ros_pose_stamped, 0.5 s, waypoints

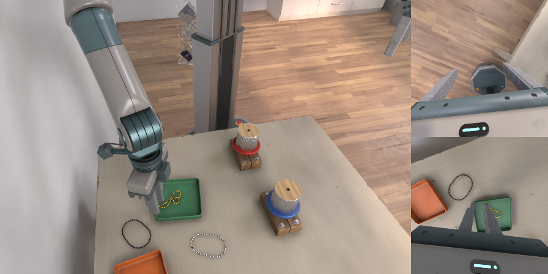R 343 -753 52, 0 0 -100, -53 85 1, 24. L 566 68 275, 0 0 -100, 0 -100 0, 128. Base. Camera 695 -947 665, -49 52 -70, 72 69 1
right_pose: {position: {x: 0.3430, y: -0.7532, z: 0.0524}, orientation: {x: 0.278, y: -0.961, z: -0.003, w: 0.001}}
right_gripper: {position: 0.0243}
left_pose: {position: {x: 0.5655, y: 0.0678, z: 0.2755}, orientation: {x: -1.000, y: 0.000, z: 0.001, w: 0.001}}
left_gripper: {position: 0.1280}
base: {forward: 0.0000, left: 0.0000, turn_left: 0.000}

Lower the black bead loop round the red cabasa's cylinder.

right_pose: {position: {x: 0.3379, y: -0.8007, z: 0.0362}, orientation: {x: 0.048, y: -0.999, z: 0.003, w: 0.001}}
left_pose: {position: {x: 0.5657, y: 0.0676, z: 0.2753}, orientation: {x: -1.000, y: 0.000, z: 0.001, w: 0.000}}
